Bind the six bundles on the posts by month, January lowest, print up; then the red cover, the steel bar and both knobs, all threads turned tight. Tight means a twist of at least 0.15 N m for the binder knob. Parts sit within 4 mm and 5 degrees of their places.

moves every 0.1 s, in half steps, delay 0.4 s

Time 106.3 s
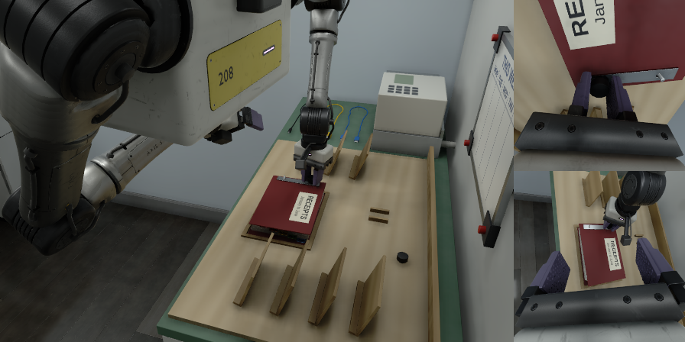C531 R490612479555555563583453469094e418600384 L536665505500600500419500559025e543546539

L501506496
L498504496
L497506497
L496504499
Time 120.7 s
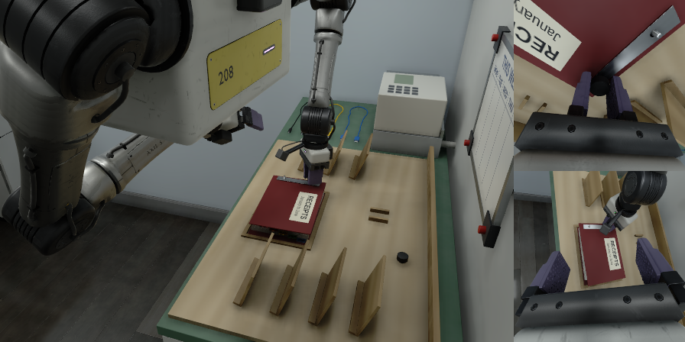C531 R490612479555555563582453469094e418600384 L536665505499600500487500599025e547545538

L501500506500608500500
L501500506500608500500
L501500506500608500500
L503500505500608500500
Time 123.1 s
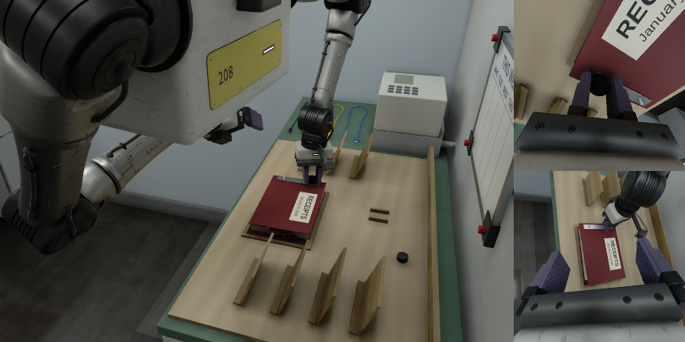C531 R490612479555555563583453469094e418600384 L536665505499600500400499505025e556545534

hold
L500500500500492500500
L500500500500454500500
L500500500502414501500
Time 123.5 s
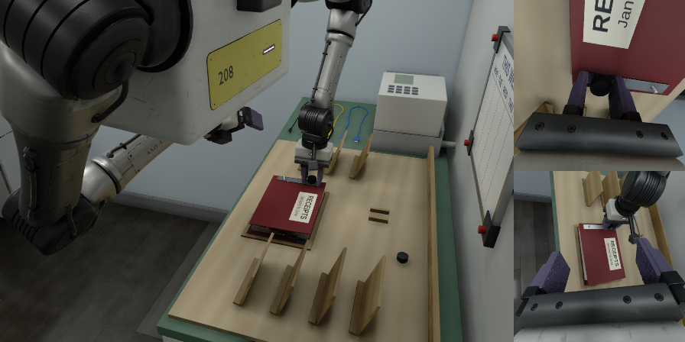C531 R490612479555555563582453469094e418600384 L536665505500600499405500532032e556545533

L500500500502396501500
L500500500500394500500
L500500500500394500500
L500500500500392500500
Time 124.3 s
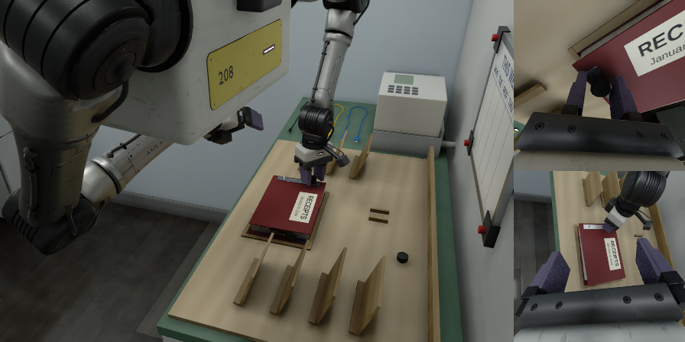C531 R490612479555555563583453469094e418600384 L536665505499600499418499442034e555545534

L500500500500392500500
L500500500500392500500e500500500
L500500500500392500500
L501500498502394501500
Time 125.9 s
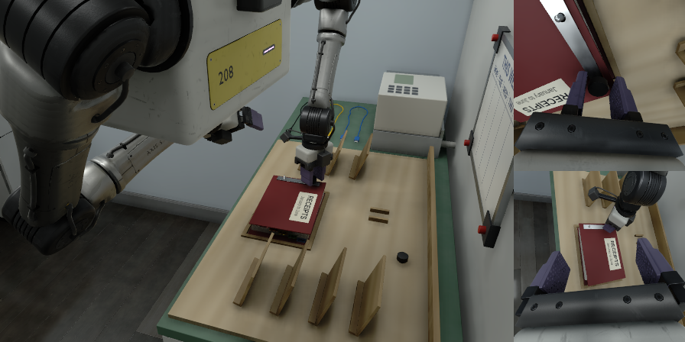C531 R490612479555555563583453469094e418600384 L536666505499600499574501568034e549545537

L500500500502392501500e495500503
L500500500500392500481
L500500500500394500500
L497500500500400500500
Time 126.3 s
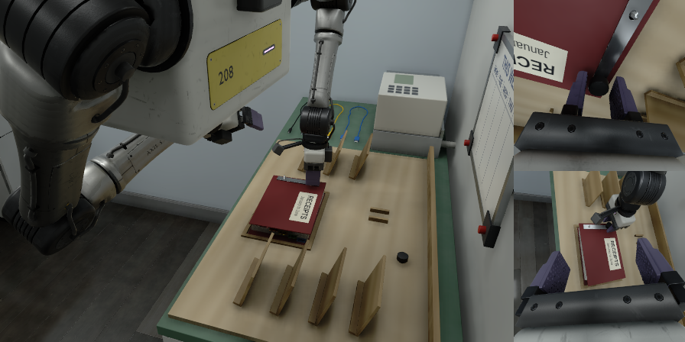C531 R490612479555555563583453469094e418600384 L536665505500600499501501600034e546545538

L500500500500438500500
L500500500500478500500
hold
hold
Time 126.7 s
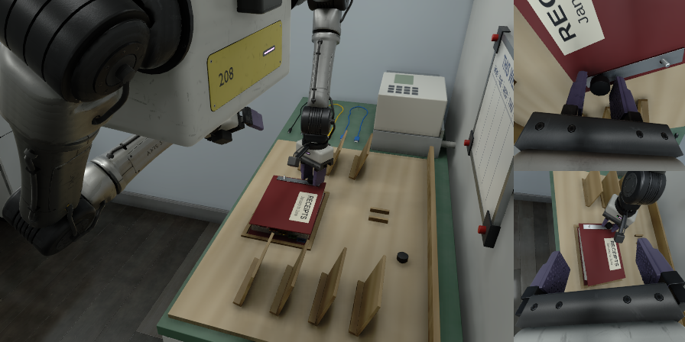C531 R490612479555555563582453469094e418600384 L536665505499600500428500570034e544545539

hold
hold
L501500498500546500500
L501500498500592500500
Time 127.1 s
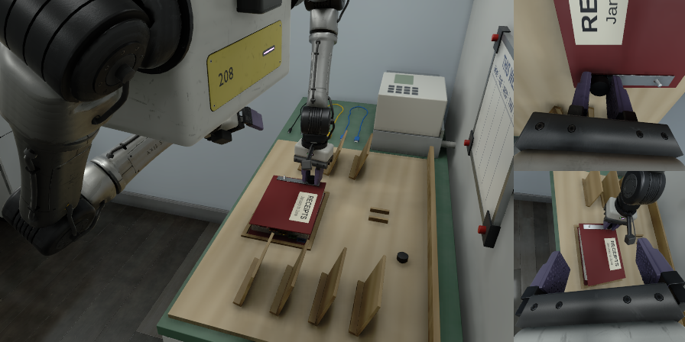C531 R490612479555555563583453469094e418600384 L536666505499600500412500547025e542545540

L501500498498606499500
L500500500498606499500
L500500500498608499500
L500500500498608499500
L500500500498608499500
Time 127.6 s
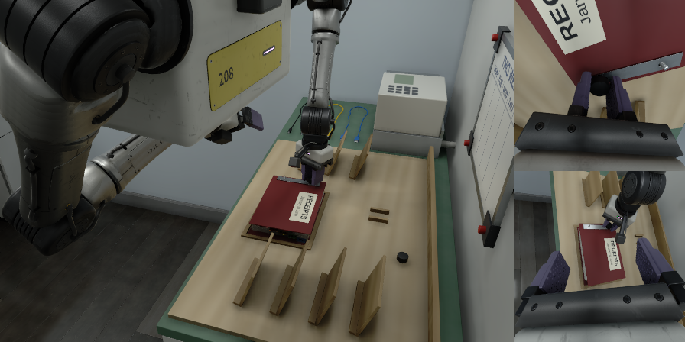C531 R490612479555555563582453469094e418600384 L536666505499600500440500580025e544545539

L500500503498608499500
L500500503500608500500
L500500503500608500500
L500500503500608500500
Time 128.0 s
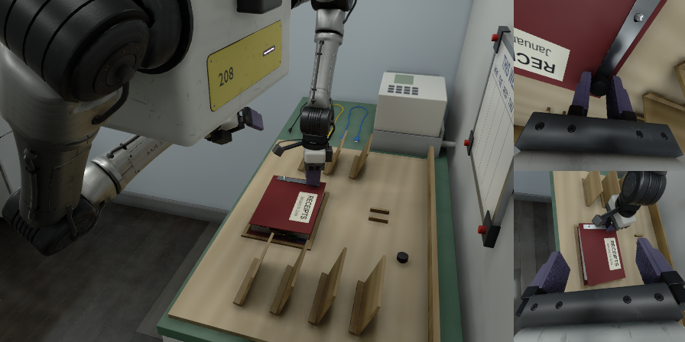C531 R490612479555555563582453469094e418600384 L536666505500600500517500599025e547545538

L502500504500608500500
L502500504500608500500
L502500504500608500500
L503500505500608500500
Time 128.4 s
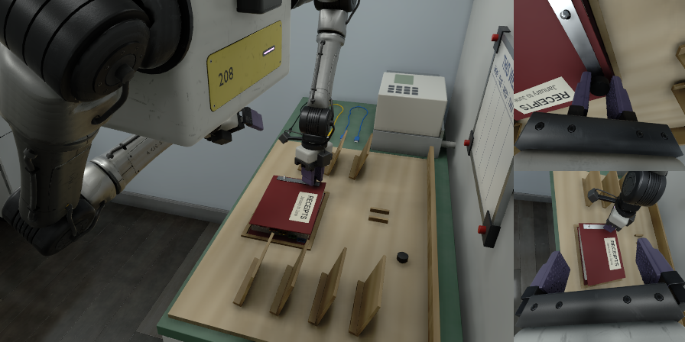C531 R490612479555555563582453469094e418600384 L536666504500600500583500555025e549545537

L503500505498608499500
L503500505498608499500
L505500504501606498500
L505500504500608497500
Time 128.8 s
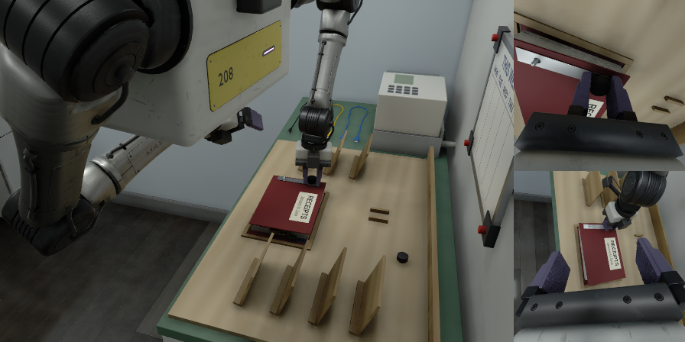C531 R490612479555555563583453469094e418600384 L536666504499600500597500477025e551545536

L505500504500608497500
L506500502500606497500
L506500502498608499500
L506500502498608499500
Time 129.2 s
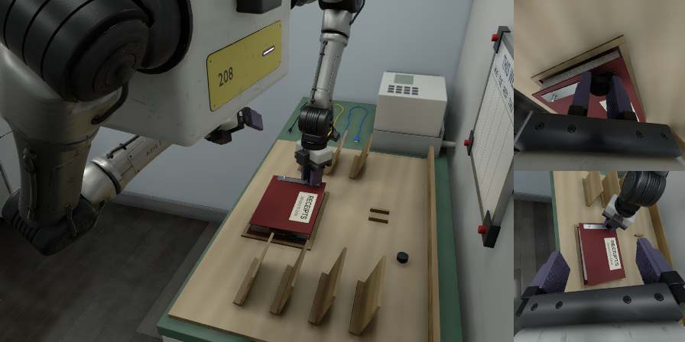C531 R490612479555555563583453469094e418600384 L535666504499600499550500413025e552545536

L507500501498608499500
L506500499497608497500
L506500499497608497500
L506500499498608499500
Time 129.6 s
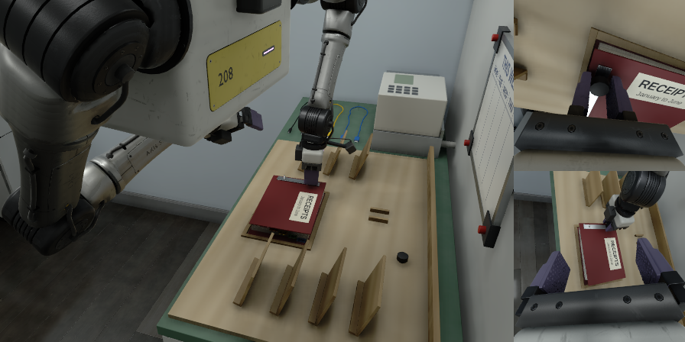C531 R490612479555555563583453469094e418600384 L535666505499600500471500404025e553545535

L504500498498608499500e515500492
L504500498498608499500
L504500498498600499510
L504500498500562500500
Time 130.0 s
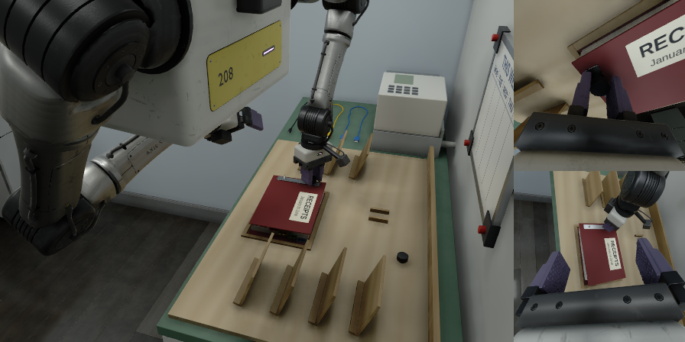C531 R490612479555555563583453469094e418600384 L536666505500600500410499455025e555545534

L501500498500522500500
hold
hold
hold
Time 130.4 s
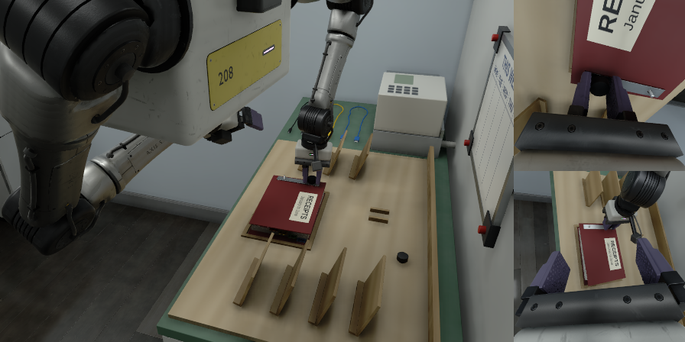C531 R490612479555555563583453469094e418600384 L536666505499600500404500529025e557545533

L500500500500492500500
L500500500500454500500
L500500500500414500500
L499500502500396500500
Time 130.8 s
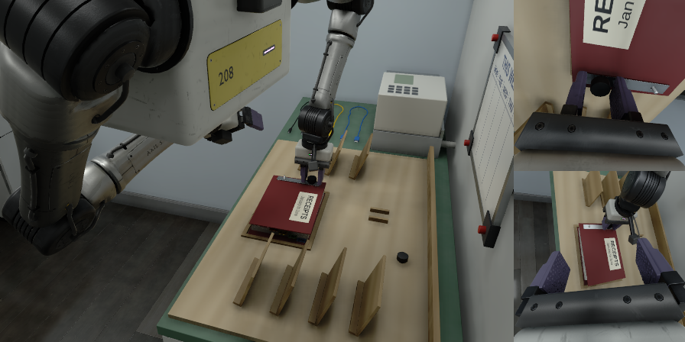C531 R490612479555555563582453469094e418600384 L536666505500600500405500533035e557545533

L500500500500392500500
L500500500500392500500
L500500500500392500500
L500500500502392501500
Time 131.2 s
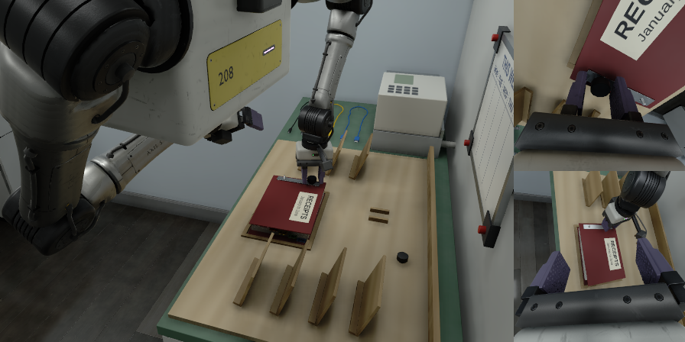C531 R490612479555555563583453469094e418600384 L536666505500600500401500489035e557545533

L500500500500392503500
L500500500500394500500
L500500500500394500500
L500500500500392500500
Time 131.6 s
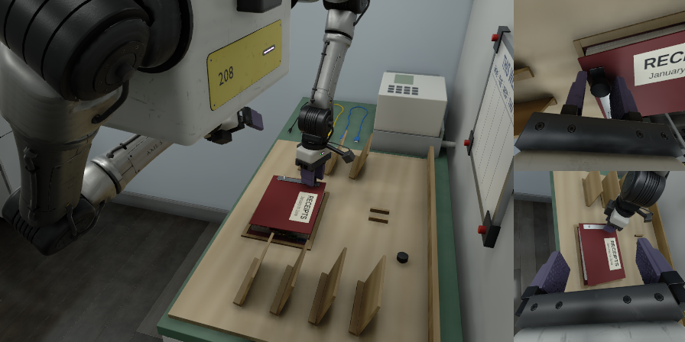C531 R490612479555555563583453469094e418600384 L536666505500600500440500420035e555545534

L500500500502392501500
L500500500502392501500
L500500500500392500500
L500500500500392500500
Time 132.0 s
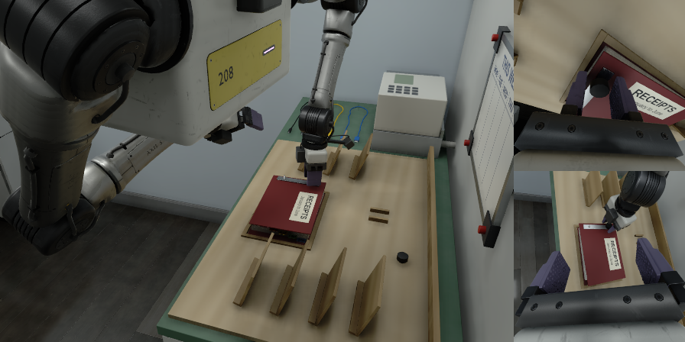C531 R490612479555555563583453469094e418600384 L536666505499600499516499401035e553545535

L500500500500392500500
L500500500502392501500
L500500500502392501500
L500500500500392500500
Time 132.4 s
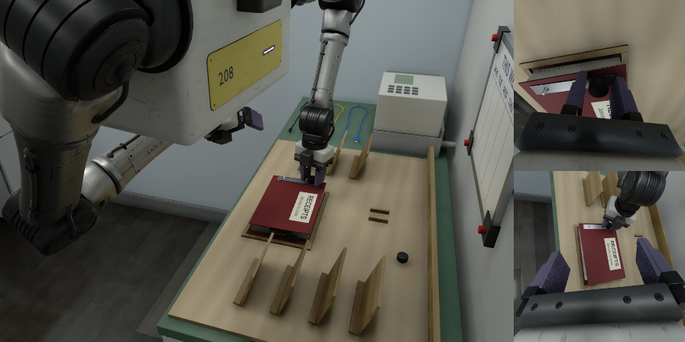C531 R490612479555555563583453469094e418600384 L536666505500600499583500445035e552545536

L500500500500392500500
L500500500500392500500
L500500500500394500500
L500500500502392501500
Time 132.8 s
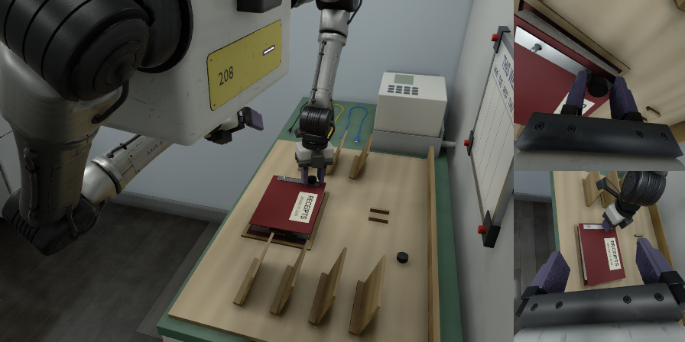C531 R490612479555555563582453469094e418600384 L536666505499600500597501523035e550545536

L500500500502392501500
L500498500500392500500e496498502
L500500500500392500500
L500500500500394500500
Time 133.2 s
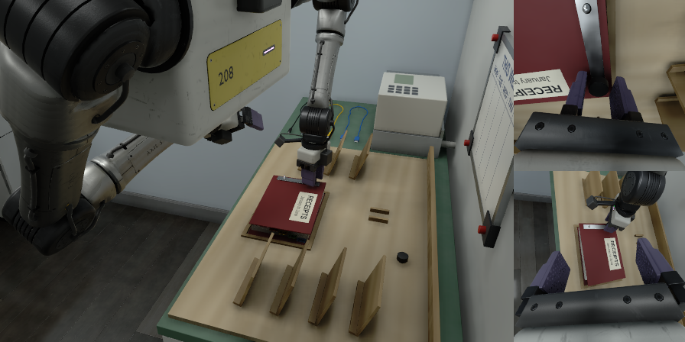C531 R490612479555555563583453469094e418600384 L536666505500600499559501581035e548545537

L497500500500392500481
L500500500500392500500
L502500501500400500500
L500500500500438500500
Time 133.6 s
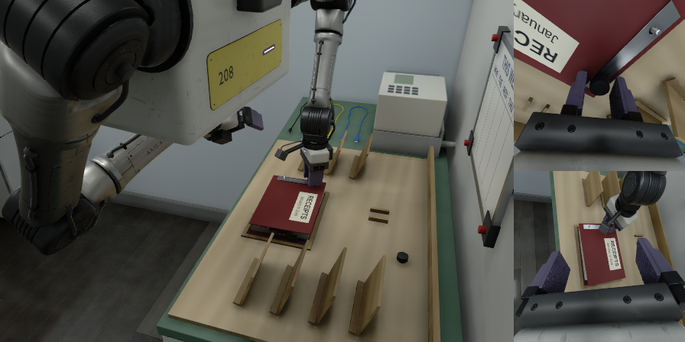C531 R490612479555555563582453469094e418600384 L536666505500600500471500596035e546545538

L500500500500478500500
hold
L501500498
hold
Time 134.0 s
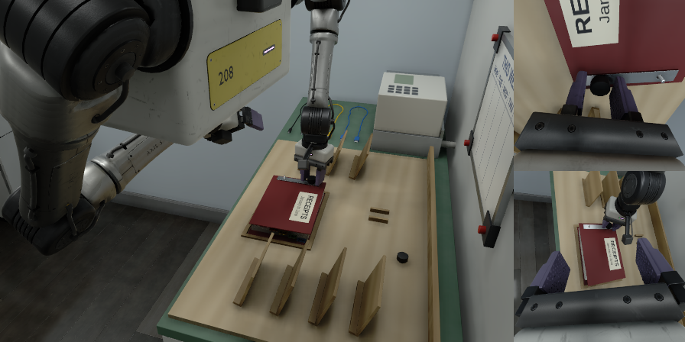C531 R490612479555555563583453469094e418600384 L536666505500600500414500551030e543545539

hold
L501500498500546500500
L501500498500592500500
L501500498500608500500
L500500500498610499500
L500500500498610499500
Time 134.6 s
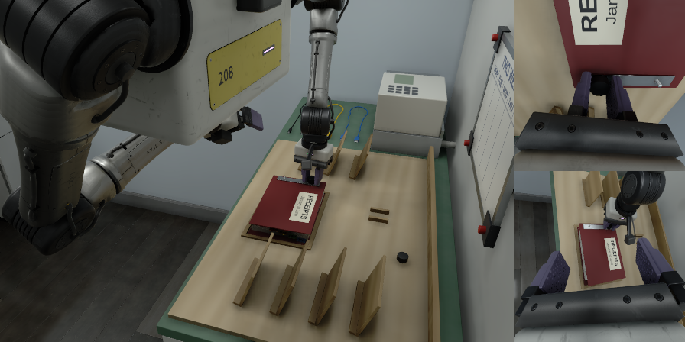C531 R490612479555555563583453469094e418600384 L536666505500600500412500547025e542545539

L500500500500610500500
L500500500500610500500
L499500502498610499500
L500500503498608499500
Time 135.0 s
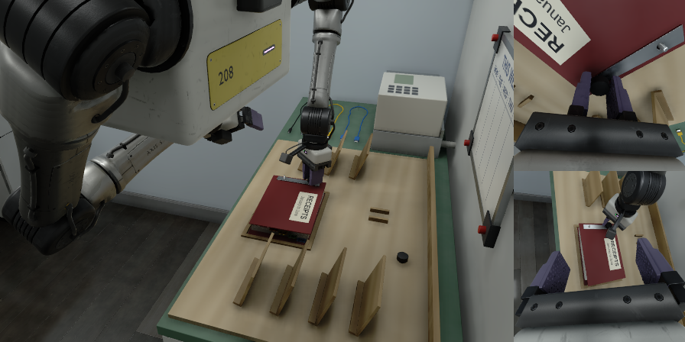C531 R490612479555555563582453469094e418600384 L536666505500600500468500595025e546545538

L500500503500608500500
L500500503500610500500
L502500504500610500500
L502500504500610500500
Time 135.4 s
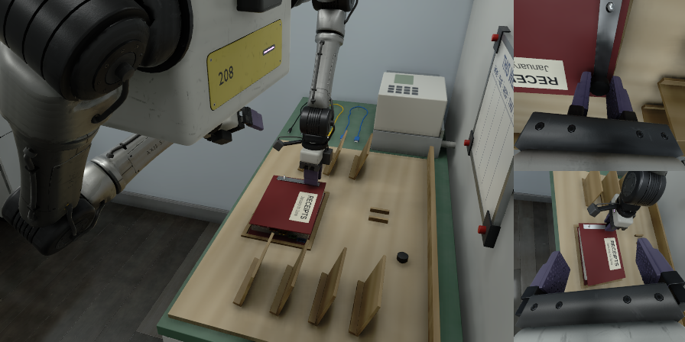C531 R490612479555555563582453469094e418600384 L536666504500600499548500587025e548545537

L502500504500608500500
L503500505500610500500
L503500505501610498500
L505500504500610497500
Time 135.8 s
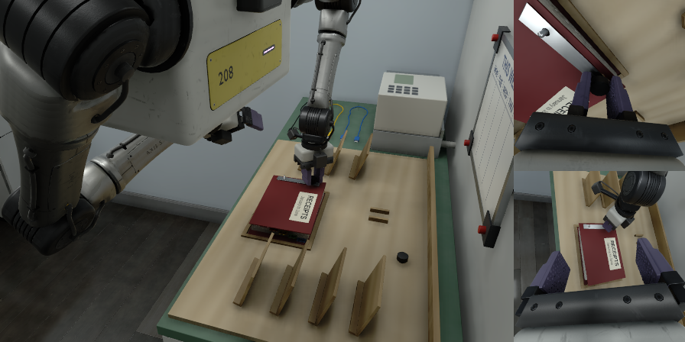C531 R490612479555555563583453469094e418600384 L536666504500600499597501524025e550545536

L505500504500610497500
L505500504500610497500
L506500502500608497500
L506500502498608499500
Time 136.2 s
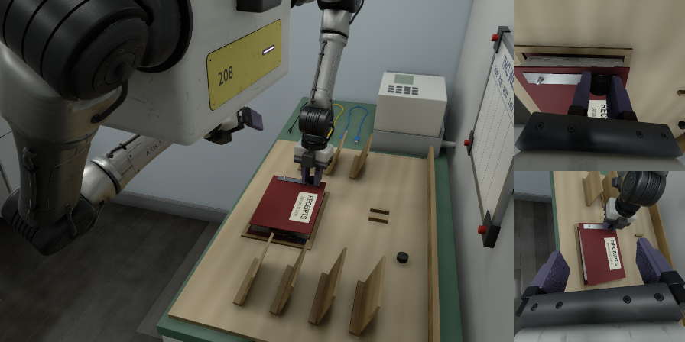C531 R490612479555555563583453469094e418600384 L536666504499600499583501444025e552545536

L506500502498610499500
L507500501497610497500
L506500499497610497500
L506500499498610499500
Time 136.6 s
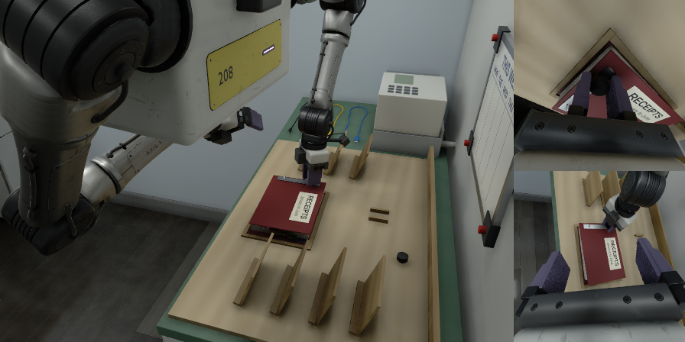C531 R490612479555555563583453469094e418600384 L535666505499600500515500401025e553545535

L506500499498610499500
L504500498498608499500
L504500498498610499500
L504500498498610499500
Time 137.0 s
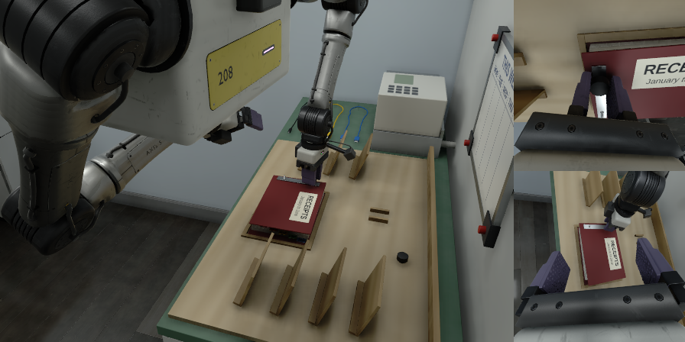C531 R489612479555555563583453469094e418600384 L535666505499600500446500416025e554545534

L503500497498602499510
L503500497500564500509
hold
L501500498
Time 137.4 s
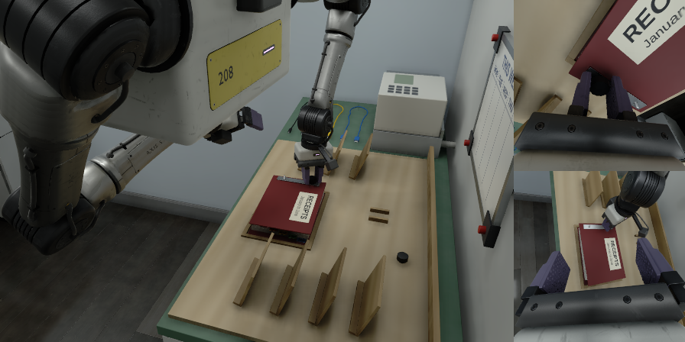C531 R490612479555555563582453469094e418600384 L536666505500600500400500493025e556545534

hold
L500500500500500500500
L500500500500494500500
L500500500500460500500
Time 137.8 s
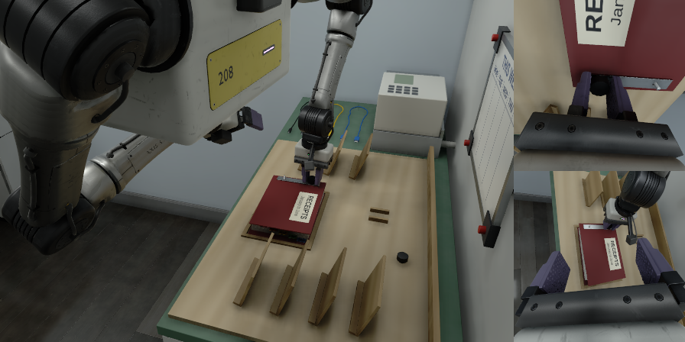C531 R490612479555555563583453469094e418600384 L536666505499600500409500541029e557545533

L500500500500422500500
L499500502500406500500
L500500500500404500500
L500500500500404500500
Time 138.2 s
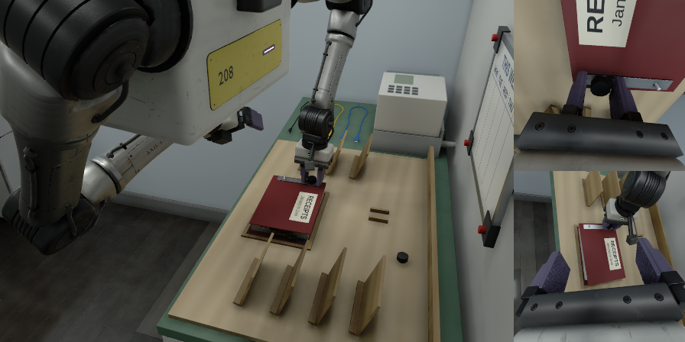C531 R490612479555555563582453469094e418600384 L536666505499600500408500540034e557545533

L500500500500404500500e500500500
L500500500500404500500
L501500498500404500500
L499500502500404503500
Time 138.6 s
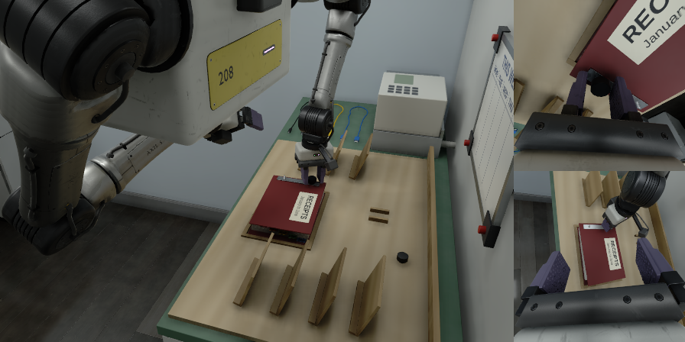C531 R490612479555555563583453469094e418600384 L536666505500600499403500477034e555545534

L499500502502404501500
L500500500500406500500
L498500499500406500500
L500500500502404501500
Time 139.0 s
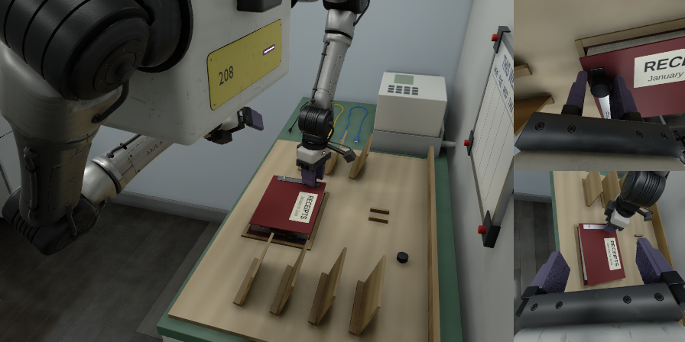C531 R490612479555555563582453469094e418600384 L536666505500600499443499418034e555545534

L500500500500404500482
L500500500500404500500
L500500500502410501500
L500500500500444500500
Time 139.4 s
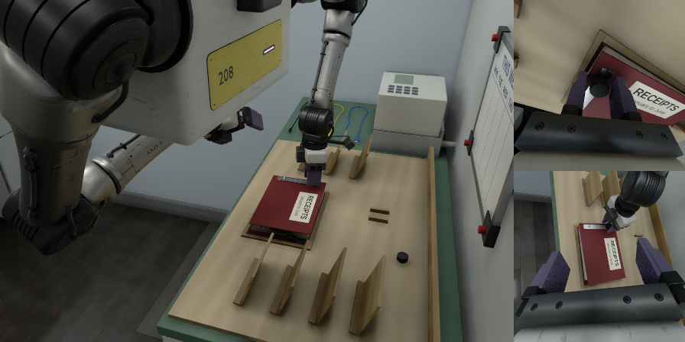C531 R490612479555555563583453469094e418600384 L536666505500600499512499401034e553545535

L500500500500480500500
hold
hold
hold
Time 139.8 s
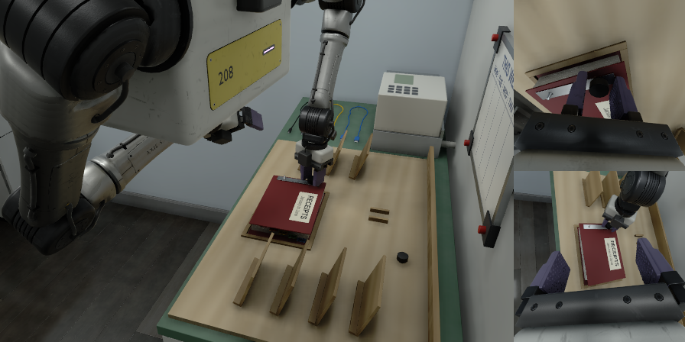C531 R490612479555555563583453469094e418600384 L536666505499600500574500433030e552545536

hold
L501500498500546500500
L501500498500590500500
L501500498498606499500
L500500500498606499500
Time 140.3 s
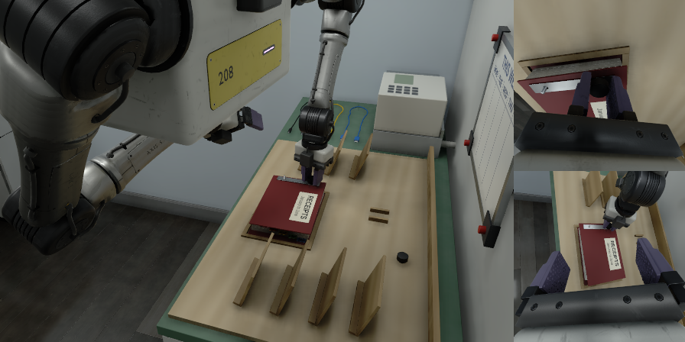C531 R490612479555555563583453469094e418600384 L536666505499600500580500439025e552545536

L500500500498606499500
L500500500498606499500
L499500502498608499500
L499500502498608499500
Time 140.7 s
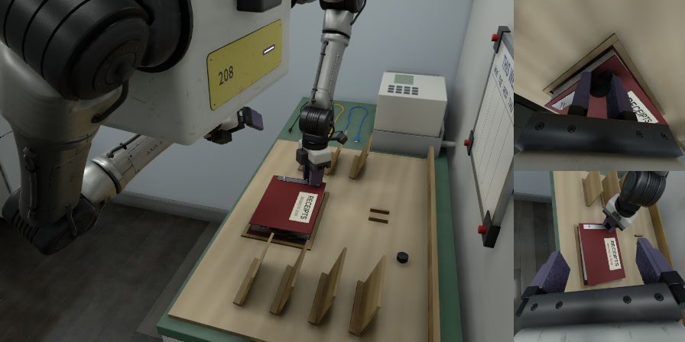C531 R490612479555555563582453469094e418600384 L536666505499600500529500404025e553545535

L500500503500608500500
L500500503500608500500
L500500503500608500500
L502500504500608500500
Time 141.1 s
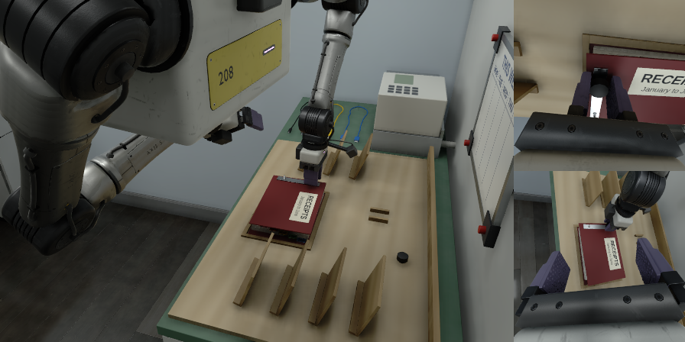C531 R490612479555555563582453469094e418600384 L536666505500600499451500413025e554545534

L502500504500608500500
L502500504500600500500
L503500503500564500500
hold
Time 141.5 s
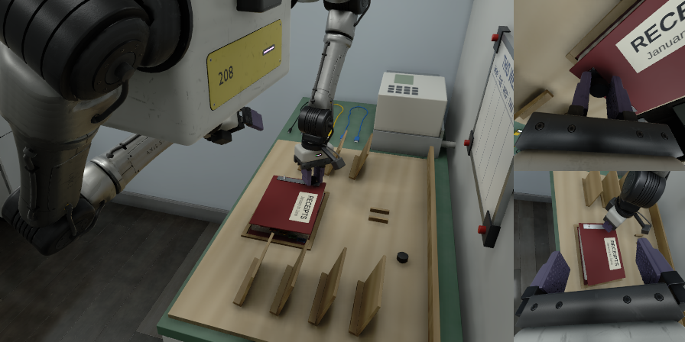C531 R490612479555555563583453469094e418600384 L536666504500600499403499475025e555546534

hold
hold
L503500503500502500511
hold
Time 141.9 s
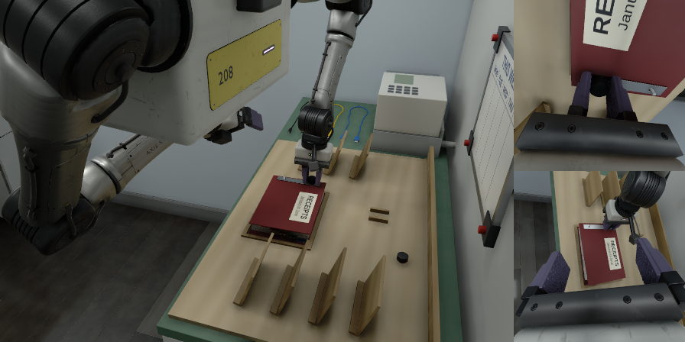C531 R490612479555555563583453469094e418600384 L536666505499600499405499531025e556546533

hold
hold
hold
L498500499
hold
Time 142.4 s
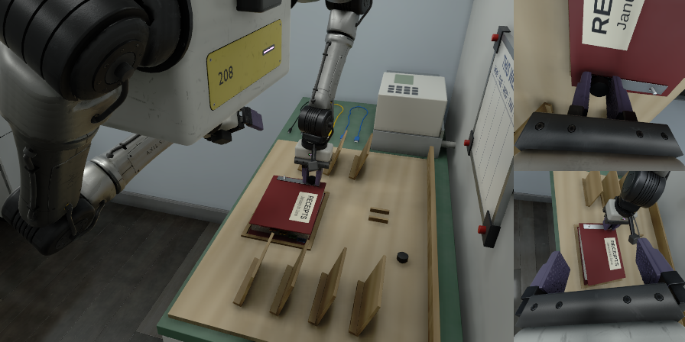C531 R490612479555555563583453469094e418600384 L536666505499600499405499532029e556545533

hold
L500480500
L501464498500494500500
L504466495498470499500
L506478489498444499500
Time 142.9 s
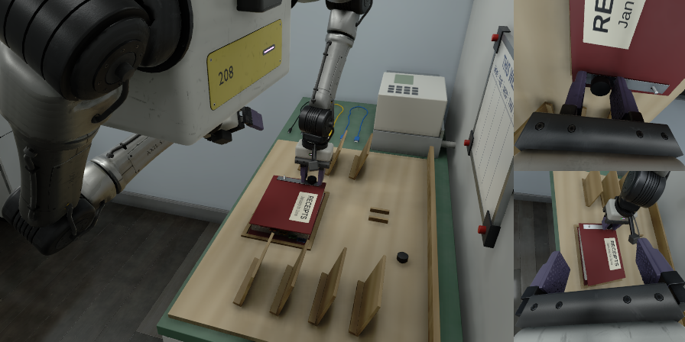C531 R490612479555555563582453469094e418600384 L536666505499600500405499533036e557545533

L511486481500426500500
L517490473500416500500
L521492468500412500500
L522494464500412500500
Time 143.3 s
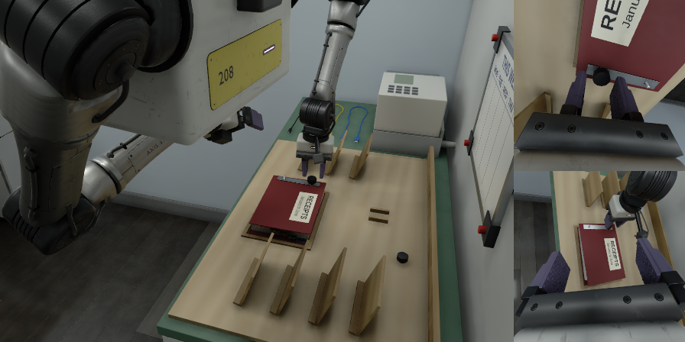C531 R490612479555555563582453469094e418600384 L537660505500600499403500523036e556540535

L526496459500410500500
L527498458500412500500
L529498459501412498500
L529498459501412498500e512518489
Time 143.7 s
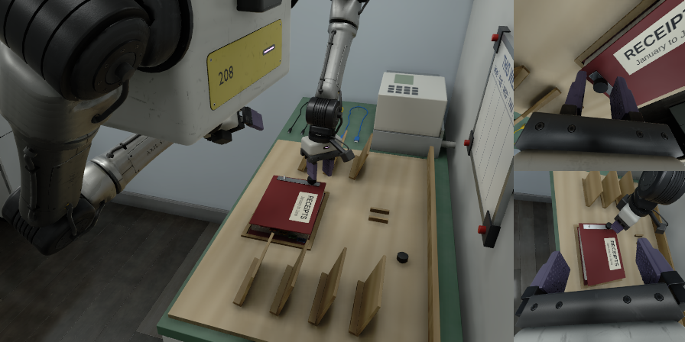C531 R490612479555555563582453469094e418600384 L541657498500600499410500455036e556539535

L529500456500412500500
L531500453498410499500
L529502456500412500500
L529502456500412500500
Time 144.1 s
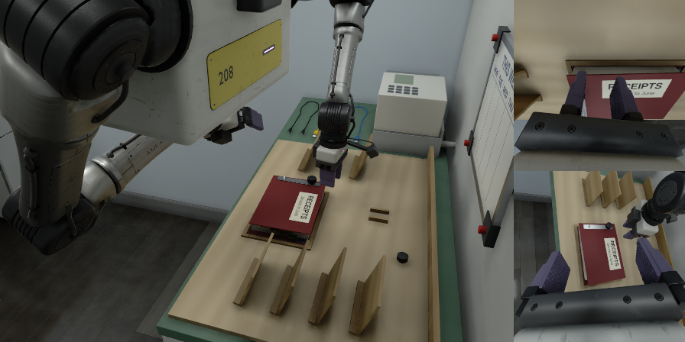C531 R490612479555555563582453469094e418600384 L547657489501600500458501409036e557542533

L531502453500412500500
L530502452500412500500
L531504453498410499500
L530504455498410499500
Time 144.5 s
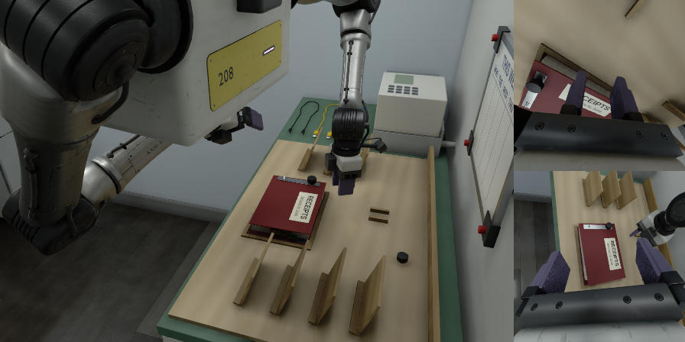C531 R490612479555555563582453469094e418600384 L553657479501600501524500403036e560547531

L530504455500412500500
L530504455500412500500
L530504455500412500500
L530504455500412500500
